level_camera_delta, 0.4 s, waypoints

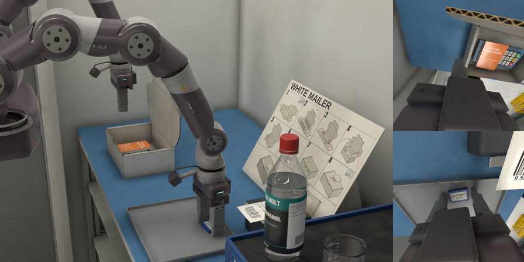R 29 698 1165, -1 100 -1, 45 0 -90, 59. L -241 587 1704, 0 100 1, 36 1 -93, 0. Base. Camera 1494, 0 37 93, 100 1 0

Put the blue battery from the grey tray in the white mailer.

R499496500500500500474 L500500500500500500501 B500500500
